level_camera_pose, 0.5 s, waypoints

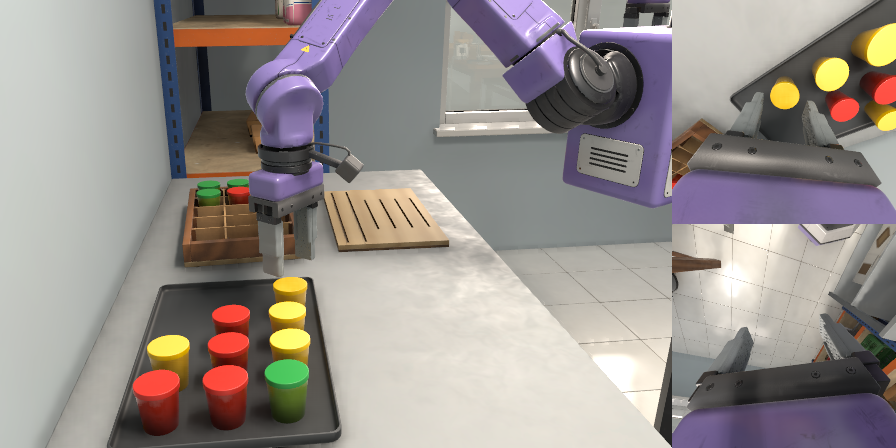R 709 123 1521, 0 100 0, -85 0 -53, 94. L -64 330 772, 0 100 0, -58 0 -82, 56. Base. Camera 425, 0 35 94, 100 1 0
R677531630500600500415500447094 L484583443500600500442500418056 B500500500

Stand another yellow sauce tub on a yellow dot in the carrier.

L484593442501600500443500418056
